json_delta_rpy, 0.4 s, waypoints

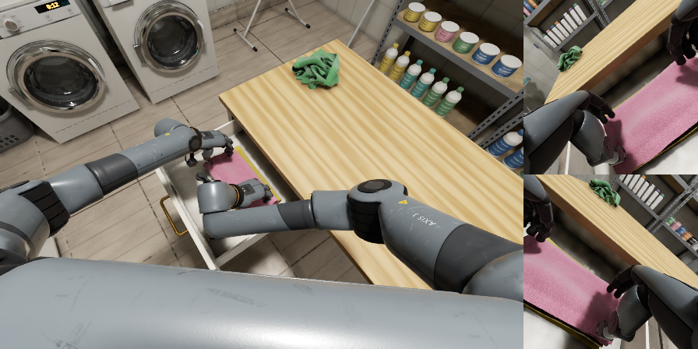R 412 68 751, 0 0 -100, 64 -77 0, 55, tips 16 11 123, 27 82 125, 6 83 124, -16 83 121. L 565 193 747, 0 -1 -100, -65 76 0, 55, tips 17 -11 124, 27 -82 125, 6 -82 125, -16 -83 121. Base. Head 5 62. Camera 114 6 1482, 47 4 -88, 9 -100 0

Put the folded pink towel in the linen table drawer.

{"right": {"position": {"x": -5.2, "y": 6.4, "z": -13.8}, "rotation": {"roll": -1.7, "pitch": -1.7, "yaw": 0.0}, "grip": 0.54, "thumb": {"thumb_x": 0.0, "thumb_y": 2.1, "thumb_z": 0.0}, "index": {"index_x": 0.0, "index_y": -2.0, "index_z": 0.0}, "middle": {"middle_x": 0.0, "middle_y": -2.0, "middle_z": 0.0}, "ring": {"ring_x": 0.0, "ring_y": -2.1, "ring_z": 0.0}}, "left": {"position": {"x": -7.7, "y": 7.6, "z": -13.6}, "rotation": {"roll": -1.7, "pitch": -1.7, "yaw": -0.1}, "grip": 0.51, "thumb": {"thumb_x": 0.1, "thumb_y": -2.5, "thumb_z": 0.0}, "index": {"index_x": 0.0, "index_y": 2.0, "index_z": 0.0}, "middle": {"middle_x": 0.0, "middle_y": 2.0, "middle_z": 0.0}, "ring": {"ring_x": 0.0, "ring_y": 2.1, "ring_z": 0.0}}, "head": {"pan": -0.1, "tilt": -0.1}}
